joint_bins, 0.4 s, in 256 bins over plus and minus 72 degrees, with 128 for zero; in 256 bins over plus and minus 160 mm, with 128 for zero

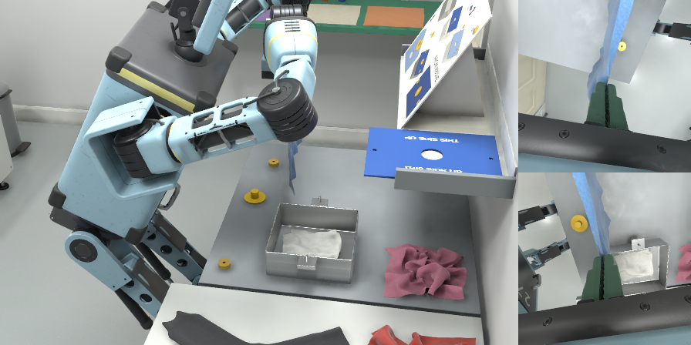R joints 138 10 -75 106 -66 101 12, 346 21 298, 0 0 -100, 100 -1 0, 2. L joints 149 58 -85 128 123 -103 -15, 342 238 296, 0 0 -100, -100 0 0, 2. Torso joints 384. Base. Camera 498 -1455 1041, -13 84 -53, 99 13 -2

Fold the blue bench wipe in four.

128 128 128 128 128 128 127 13 128 128 128 128 128 128 128 11 128 128 128 128
